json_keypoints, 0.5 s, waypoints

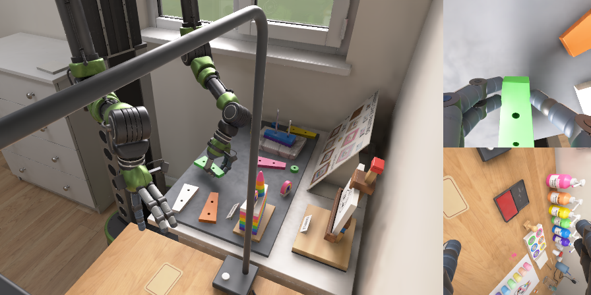R 565 -386 256, 62 -19 -76, 77 -1 64, 126, tips 0 -75 146, 12 74 147, -12 74 147. L 402 23 60, -7 4 -100, -22 -98 -2, 27, tips 0 21 144, 12 -22 146, -12 -23 146. Base. Camera 1005 -658 835, -53 61 -59, 76 65 0
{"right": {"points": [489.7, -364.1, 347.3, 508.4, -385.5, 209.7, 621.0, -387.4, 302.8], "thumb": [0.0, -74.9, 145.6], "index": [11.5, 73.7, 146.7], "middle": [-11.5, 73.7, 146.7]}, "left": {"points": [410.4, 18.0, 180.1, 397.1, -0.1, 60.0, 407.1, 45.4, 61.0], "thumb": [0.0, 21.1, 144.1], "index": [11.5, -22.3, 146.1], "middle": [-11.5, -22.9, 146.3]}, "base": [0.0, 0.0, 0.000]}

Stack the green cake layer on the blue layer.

{"right": {"points": [490.5, -364.2, 346.8, 509.1, -385.7, 209.2, 621.7, -387.4, 302.3], "index": [11.5, 73.6, 146.8], "middle": [-11.5, 73.6, 146.8]}, "left": {"points": [406.5, 82.3, 216.9, 413.1, 81.1, 96.0, 442.6, 91.0, 101.7], "thumb": [0.0, -3.0, 134.1], "index": [11.5, -0.2, 138.1], "middle": [-11.5, -0.6, 138.3]}, "base": [0.1, 0.0, 0.000]}
